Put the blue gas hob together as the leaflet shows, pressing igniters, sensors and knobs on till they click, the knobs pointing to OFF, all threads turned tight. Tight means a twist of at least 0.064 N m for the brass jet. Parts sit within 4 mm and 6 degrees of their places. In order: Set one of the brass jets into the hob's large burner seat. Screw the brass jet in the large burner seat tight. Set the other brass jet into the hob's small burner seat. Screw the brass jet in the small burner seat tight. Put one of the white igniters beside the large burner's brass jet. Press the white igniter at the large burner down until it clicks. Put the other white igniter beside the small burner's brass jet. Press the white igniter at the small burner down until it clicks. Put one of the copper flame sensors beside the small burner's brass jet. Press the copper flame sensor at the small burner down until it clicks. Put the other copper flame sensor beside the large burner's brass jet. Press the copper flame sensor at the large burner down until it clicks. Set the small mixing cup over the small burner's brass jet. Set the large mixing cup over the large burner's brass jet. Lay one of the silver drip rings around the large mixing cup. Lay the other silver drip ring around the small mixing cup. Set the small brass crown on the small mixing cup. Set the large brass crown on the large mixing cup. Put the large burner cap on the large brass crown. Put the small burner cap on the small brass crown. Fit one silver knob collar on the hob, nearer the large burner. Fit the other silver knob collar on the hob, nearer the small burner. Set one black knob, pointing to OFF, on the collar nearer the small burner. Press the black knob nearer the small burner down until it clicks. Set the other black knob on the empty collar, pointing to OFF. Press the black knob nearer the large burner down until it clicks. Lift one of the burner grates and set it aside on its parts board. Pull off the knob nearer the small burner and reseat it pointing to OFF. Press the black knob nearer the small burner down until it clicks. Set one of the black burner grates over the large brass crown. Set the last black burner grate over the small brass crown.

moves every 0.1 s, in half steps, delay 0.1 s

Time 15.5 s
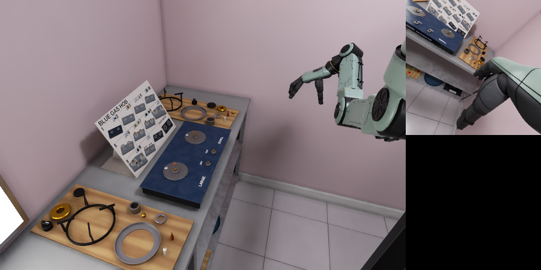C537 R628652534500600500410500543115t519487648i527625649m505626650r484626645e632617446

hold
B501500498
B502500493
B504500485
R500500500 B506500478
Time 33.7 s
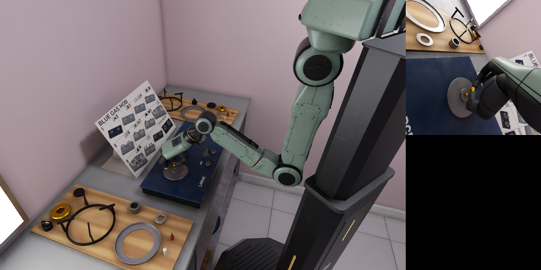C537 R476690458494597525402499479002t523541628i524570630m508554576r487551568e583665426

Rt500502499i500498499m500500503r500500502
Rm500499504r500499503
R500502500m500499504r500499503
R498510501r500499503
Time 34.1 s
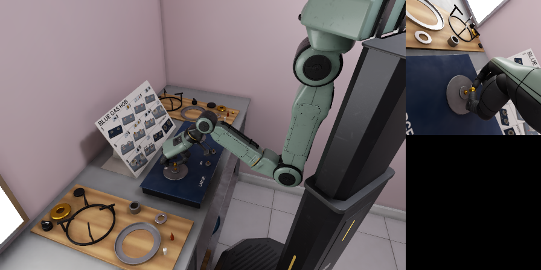C537 R476690458494597525402499479002t522540628i524570630m508553578r487551570e583665426

R497520499500502500500
R499522498
R500518500
R500508500m500500502
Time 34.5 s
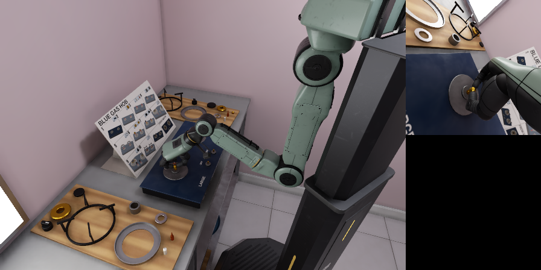C537 R475694458494597525402500480002t522540628i524570630m508553581r487550573e583665426

hold
Rt501504499m500500501
Ri500498500m500500499r500500499
Rt501503499
Rt500501500i500499500m500501500
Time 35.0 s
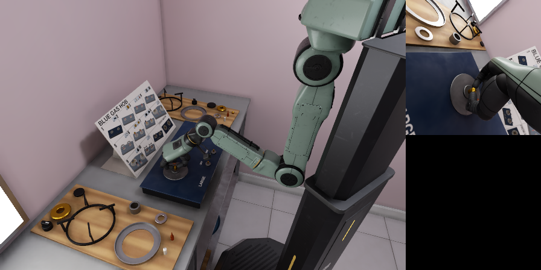C537 R476695458494597525402499480002t522540629i524569630m508552582r487550572e584665425

Rt500499500i500501500m500500501r500500501
Rr500500501
R500502500t500499500i500502500
Rt500499500
Rt500498500i500503500
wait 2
Rt500501500i499502500m500500504r500499503
R500500500497500499500m500500505r500499505
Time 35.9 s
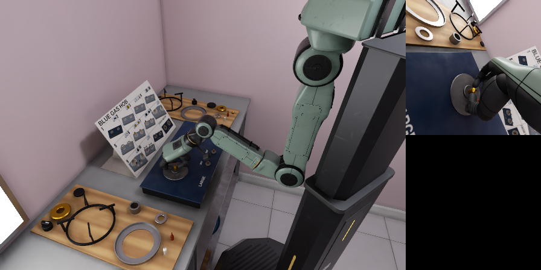C537 R475695458494597525402499480008t522536629i524573630m508552582r487550573e584665425

R500500500492500498500m500500506r500499505
R501500502485500497500m500500503r500500504
R499502503475500495500m500500502r500500502
R499500503469500494500
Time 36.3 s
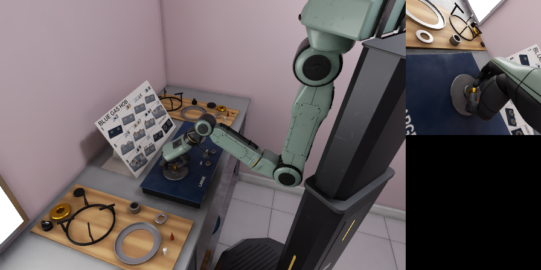C537 R476695457496598519402500480007t522537629i524575630m508552588r487549578e582666426

R499500503477500494500m500500501
R501500497484500495500
R506500481
R510500472r500500501
